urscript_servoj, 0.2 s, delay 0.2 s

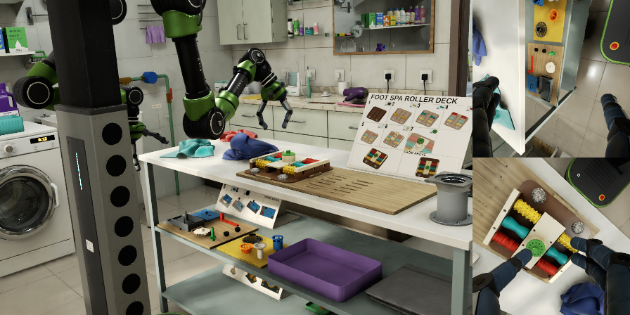R joints -17 5 119 -35 -101 -130, 487 -161 196, 0 2 -100, -68 73 1, 49, tips 0 -34 146, 12 33 146, -12 33 146. L joints 0 -54 141 0 -95 0, 199 220 97, 53 0 -85, -85 0 -53, 126, tips 0 75 145, 12 -74 147, -12 -74 147. Torso joints 709. Base. Camera -756 -1405 509, 63 74 -24, 75 -66 -7
servoj([-0.2913, 0.0876, 2.0748, -0.6145, -1.7703, -2.2700]) # right
rq_move(156) # right
set_thumb([0.000, -0.034, 0.146]) # right
set_index([0.012, 0.033, 0.146]) # right
set_middle([-0.012, 0.033, 0.146]) # right
servoj([-0.0060, -0.9373, 2.4593, 0.0013, -1.6577, 0.0036]) # left
rq_move(0) # left
set_thumb([0.000, 0.075, 0.145]) # left
set_index([0.012, -0.074, 0.147]) # left
set_middle([-0.012, -0.074, 0.147]) # left
set_torso([0.709])
set_base([0.000, 0.000, 0.0000])

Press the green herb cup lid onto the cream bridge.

servoj([-0.2928, 0.0855, 2.0814, -0.6155, -1.7810, -2.2744]) # right
rq_move(154) # right
set_base([0.000, 0.000, -0.0001])
